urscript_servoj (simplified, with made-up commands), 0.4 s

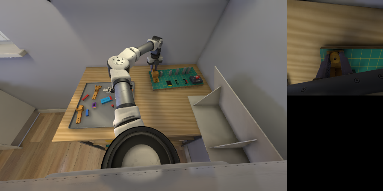R joints -19 95 99 61 81 85 -59, 882 -126 42, 0 0 -100, 30 -95 0, 23. Torso joints 640. Base. Head -3 54. Camera 243 -4 571, 58 -3 -81, -6 -100 0
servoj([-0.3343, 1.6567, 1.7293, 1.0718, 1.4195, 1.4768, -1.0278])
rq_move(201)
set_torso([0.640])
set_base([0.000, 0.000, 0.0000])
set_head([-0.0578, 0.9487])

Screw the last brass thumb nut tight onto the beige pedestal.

servoj([-0.3359, 1.6481, 1.7173, 1.0761, 1.4421, 1.4849, -0.4922])
rq_move(255)
set_base([0.000, 0.000, -0.0002])
